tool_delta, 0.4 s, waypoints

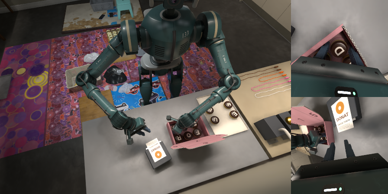R -16 785 204, 57 82 -7, -79 52 -33, 30. L 180 922 266, -13 99 9, 56 0 83, 61. Base. Camera 946, -2 88 48, 100 2 0

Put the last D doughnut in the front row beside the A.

R538479519514501456500 L507500455500500500501 B500500500
